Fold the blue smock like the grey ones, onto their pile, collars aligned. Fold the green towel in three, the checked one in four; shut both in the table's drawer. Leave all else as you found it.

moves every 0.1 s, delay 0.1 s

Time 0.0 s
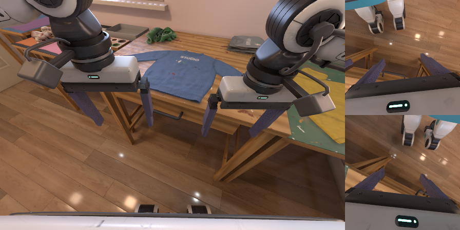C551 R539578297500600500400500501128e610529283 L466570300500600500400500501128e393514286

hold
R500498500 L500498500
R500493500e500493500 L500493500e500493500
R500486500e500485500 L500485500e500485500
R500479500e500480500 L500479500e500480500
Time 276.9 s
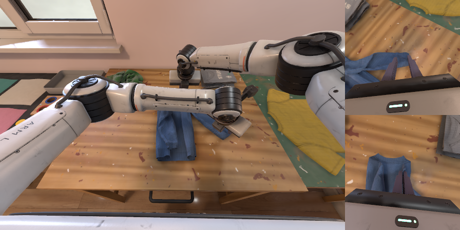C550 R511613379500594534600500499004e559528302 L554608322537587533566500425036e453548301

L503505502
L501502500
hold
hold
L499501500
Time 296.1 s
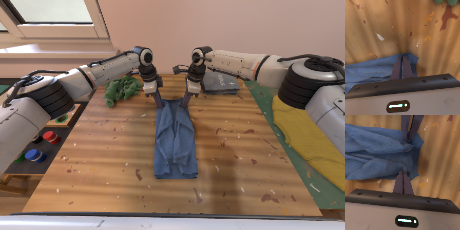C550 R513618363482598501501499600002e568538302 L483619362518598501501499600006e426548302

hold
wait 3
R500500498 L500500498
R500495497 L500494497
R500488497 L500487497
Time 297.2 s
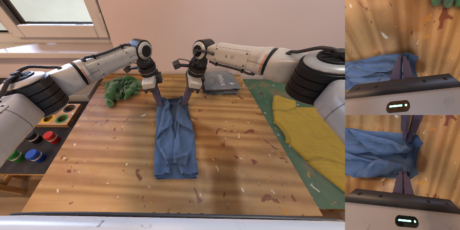C550 R513612361482598500501500600002e570534302 L483612361518598500501500600004e424545302

hold
R500500500
R500500500
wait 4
R500495498 L500495498
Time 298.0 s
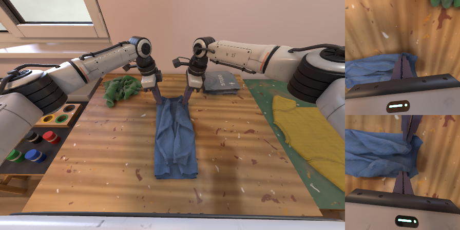C551 R513611361482598500501500600002e570533302 L483611360518598500501500600003e424544302

R501489495 L500489495
R501482492 L500483492
R501478490 L501478489
R501475487 L501474487
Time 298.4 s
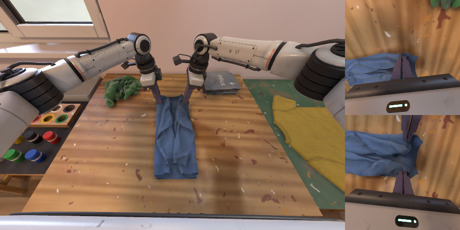C551 R513606359482598501501500600002e573530301 L483606358518598500501500600003e422543302

R501473484 L501473484
R501473483 L501474482e489487498
R501474481 L501474480e488486497
R501476480 L501476479
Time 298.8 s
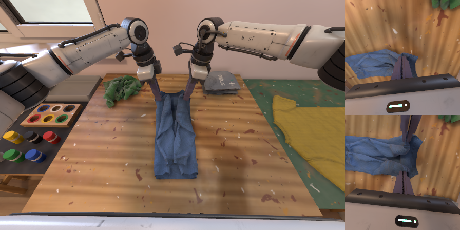C551 R513595352482598501501499600002e579524299 L483595352518598501501499600003e417538301

R501477478 L501478477
R501480475 L501480475
R502483473 L501483473
R502486472 L501486471
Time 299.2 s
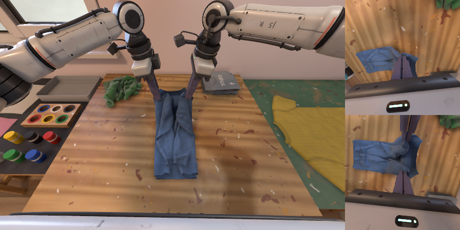C551 R514585343482598501501499600002e585518296 L484585342518598501501499600003e412534299

R501489472 L502489471
R501495471 L502495471
R502500471e512494492 L502500470e490498496
R502506471e510496493 L501506470
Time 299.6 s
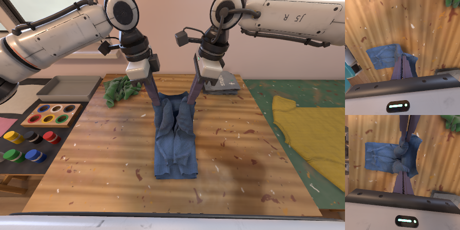C550 R514580330482598501501499600002e592514292 L485581329518598501501499600003e407533297

R502510471 L501510470
R502515472 L501516472
R502518474 L501518474
R501521475 L501521475
